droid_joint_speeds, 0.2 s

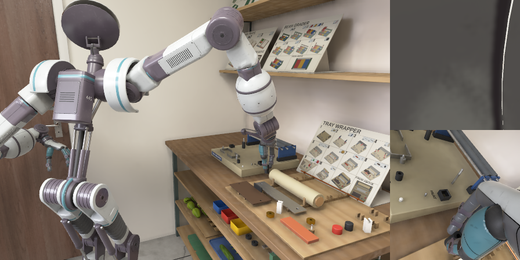R joints 49 123 -91 109 55 11 46, 254 -779 908, 0 0 -100, 98 -21 0, 9, tips 21 43 153, 30 70 155, 6 73 154. L joints -25 31 34 130 98 -102 -63, 154 340 845, -37 -28 -89, -25 95 -19, 93, tips 21 -1 153, 30 -115 154, 6 -115 154. Torso joints 495. Base. Camera -1045 -810 1397, 93 27 -24, 28 -96 -2

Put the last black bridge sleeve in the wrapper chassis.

[-0.30, 0.20, 0.22, 0.08, -0.06, 0.14, 0.22, 1.00, 0.000, 0.000, 0.000, 0.000, 0.000, 0.000, 0.000, 0.000, 0.000, -0.01, 0.00, 0.00, 0.01, 0.00, 0.00, 0.00, 0.22, 0.000, 0.000, 0.000, 0.000, 0.000, 0.000, 0.000, 0.000, 0.000, 0.000, 0.000, 0.000, 0.00]
